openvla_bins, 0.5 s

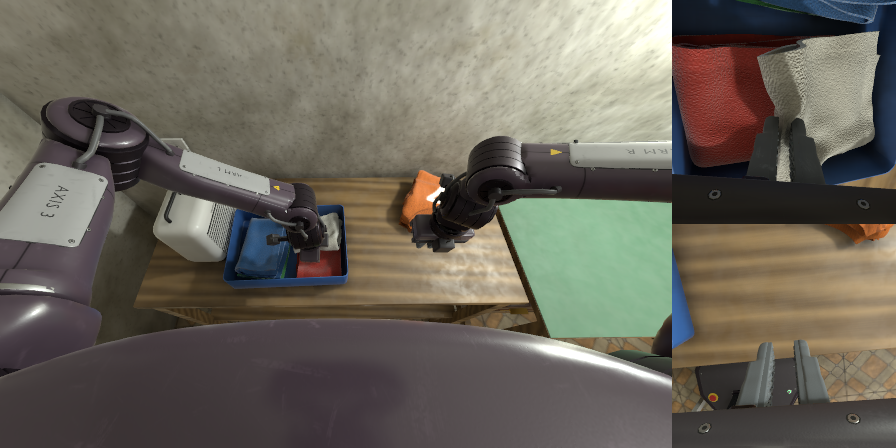R 214 46 602, 0 37 93, 100 1 0, 16. L -64 63 737, 1 22 98, 2 -98 22, 8. Base. Head 0 60. Camera 758, 0 -50 -87

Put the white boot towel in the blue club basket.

128 128 128 128 128 128 36 129 148 135 114 127 125 9 128 128 128 128 128
